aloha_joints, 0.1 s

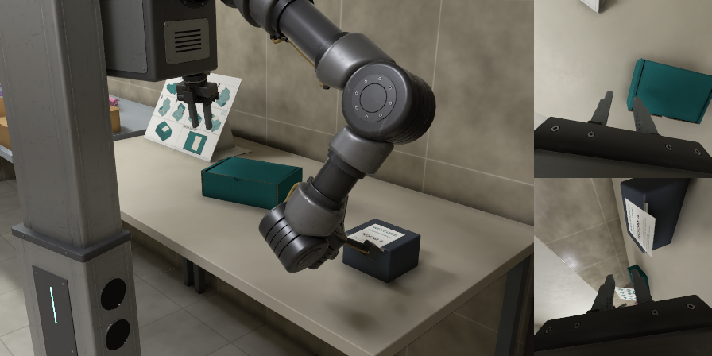R joints -29 63 -79 99 83 21 -36, 185 -419 925, 94 28 -21, -22 3 -97, 30. L joints 79 22 -101 112 -81 -25 6, 458 149 972, 17 2 -98, 9 -100 0, 35. Torso joints 890. Base. Camera -714 -850 1353, 79 52 -34, 55 -83 0
[1.378, 0.381, -1.765, 1.962, -1.411, -0.439, 0.104, 0.32, -0.507, 1.104, -1.381, 1.731, 1.447, 0.369, -0.621, 0.27, 0.890, 0.000, 0.000, 0.000]

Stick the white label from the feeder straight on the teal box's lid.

[1.377, 0.378, -1.767, 1.960, -1.412, -0.442, 0.106, 0.32, -0.741, 0.958, -0.989, 1.459, 1.486, 0.597, -0.418, 0.27, 0.891, 0.000, 0.000, 0.000]
